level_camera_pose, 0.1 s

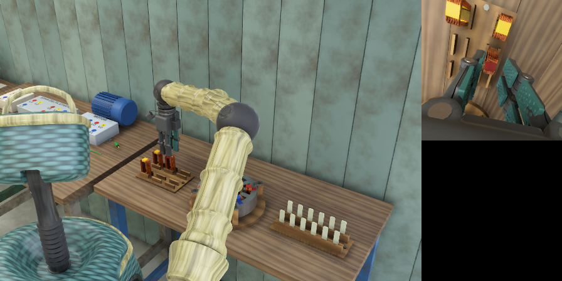R -164 895 1506, 0 100 0, 56 0 83, 31. Camera 1007, 0 50 87, 100 1 0
R459724627500600500556500583031

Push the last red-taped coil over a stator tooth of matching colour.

R459726626
